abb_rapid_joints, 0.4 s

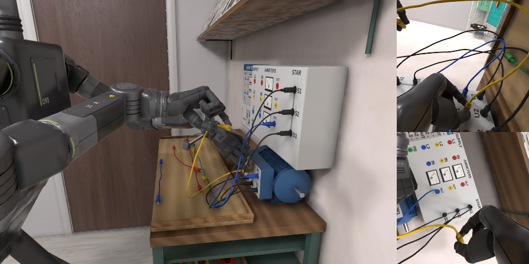R joints 58 56 -66 128 -5 -67 42, 534 -219 276, 75 -34 -58, 66 48 57, 2, tips 16 34 124, 16 57 125, 7 45 63, -10 43 56, -22 41 51. L joints 51 7 -50 63 67 -35 -74, 635 -74 98, 66 -20 -73, 1 97 -25, 1, tips 13 -35 125, 16 -57 126, 7 -45 66, -10 -42 59, -22 -40 54. Torso joints 369. Base. Camera 415 -754 418, 11 96 -28, 99 -11 -1
T_ROB_R: MoveAbsJ [58.0,55.6,-65.7,127.5,-5.3,-67.1,42.3], vmax, fine, tool0;
T_ROB_R: g_MoveTo 1.6;
T_ROB_R: Set_thumb [15.5,34.3,124.1];
T_ROB_R: Set_index [16.2,56.9,125.5];
T_ROB_R: Set_middle [6.5,45.0,62.7];
T_ROB_R: Set_ring [-9.7,42.7,56.2];
T_ROB_R: Set_little [-21.7,41.4,50.9];
T_ROB_L: MoveAbsJ [51.5,7.0,-50.0,62.9,66.6,-35.4,-73.7], vmax, fine, tool0;
T_ROB_L: g_MoveTo 0.8;
T_ROB_L: Set_thumb [13.3,-35.1,124.6];
T_ROB_L: Set_index [15.8,-57.2,126.4];
T_ROB_L: Set_middle [6.9,-44.6,66.2];
T_ROB_L: Set_ring [-9.8,-41.8,59.4];
T_ROB_L: Set_little [-21.6,-40.3,53.8];
Set_torso [368.9];
Set_base [0.0,0.0,0.0];

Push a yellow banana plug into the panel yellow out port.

T_ROB_R: MoveAbsJ [58.0,55.6,-65.7,127.5,-5.2,-67.1,42.3], vmax, fine, tool0;
T_ROB_R: g_MoveTo 0.2;
T_ROB_R: Set_thumb [17.0,46.2,120.1];
T_ROB_R: Set_index [17.9,46.0,121.6];
T_ROB_R: Set_middle [6.5,44.4,63.2];
T_ROB_R: Set_ring [-9.8,42.9,56.1];
T_ROB_R: Set_little [-21.3,41.2,51.0];
T_ROB_L: MoveAbsJ [51.5,6.9,-49.9,62.6,66.6,-35.2,-74.0], vmax, fine, tool0;
T_ROB_L: g_MoveTo 0.0;
T_ROB_L: Set_thumb [14.4,-49.5,119.9];
T_ROB_L: Set_index [18.1,-43.2,121.3];
T_ROB_L: Set_middle [6.9,-44.7,63.4];
T_ROB_L: Set_ring [-10.7,-43.0,55.8];
T_ROB_L: Set_little [-21.8,-41.6,50.9];
Set_base [0.1,0.0,0.0];
